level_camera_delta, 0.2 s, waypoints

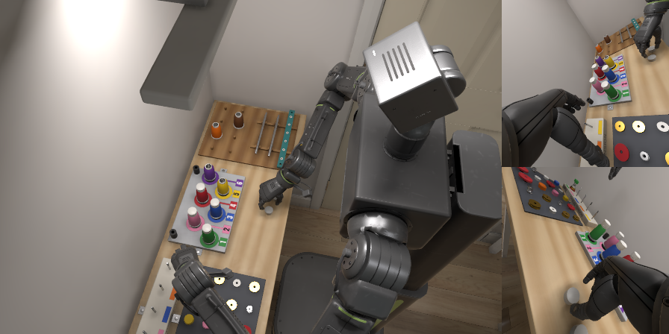R 64 1157 622, 0 100 0, -94 0 -33, 25, tips 13 14 105, 13 65 106, 5 36 62, -8 34 55, -18 33 50. L -144 1005 354, 0 100 0, 39 0 -92, 81, tips 13 10 103, 18 -89 104, 3 -89 105, -11 -90 102, -24 -88 86. Base. Camera 1201, 0 83 56, 100 0 0

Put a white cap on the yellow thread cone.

R498509499500500500499t500500501i500499500m500500499r500500500l500500500 L500500500 B500500500
